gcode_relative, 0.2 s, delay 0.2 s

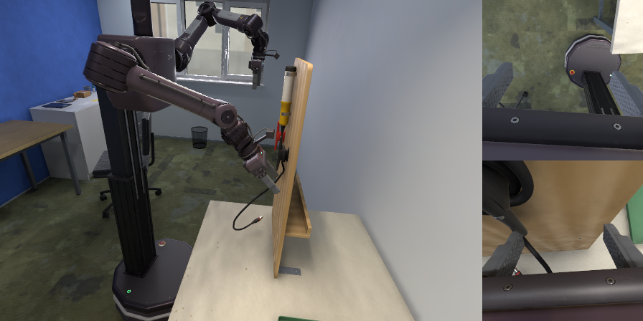R 635 -270 357, 66 8 -75, 12 -99 0, 90. L 464 326 562, 0 0 -100, 0 -100 0, 110. Base. Camera 652 -982 760, -16 89 -43, 98 21 6

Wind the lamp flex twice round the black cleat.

T1 G91 G1 X-25.2 Y-2.5 Z27.9
